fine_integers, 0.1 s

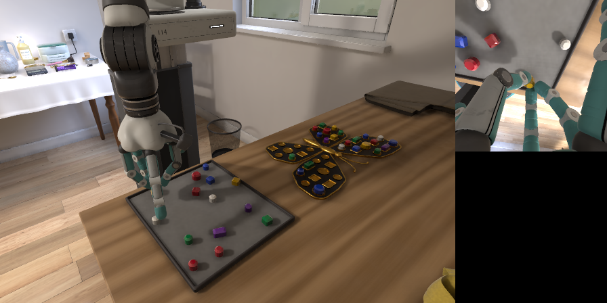R 487 -247 56, 1 0 -100, -60 -80 0, 11, tips 0 -13 147, 108 -35 133, 7 10 146, -9 12 148, -107 -35 134. Camera 931 -385 385, -70 50 -52, 59 81 -2
48676,-24665,5581,-29802,9882,-88,1132,0,-1340,14707,10778,-3483,13308,740,1042,14640,-855,1207,14761,-10734,-3501,13415

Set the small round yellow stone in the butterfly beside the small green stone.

49236,-19324,6161,-29727,10091,-61,0,0,-1042,14569,10788,-3478,13299,684,982,14603,-720,957,14670,-10987,-3593,13174
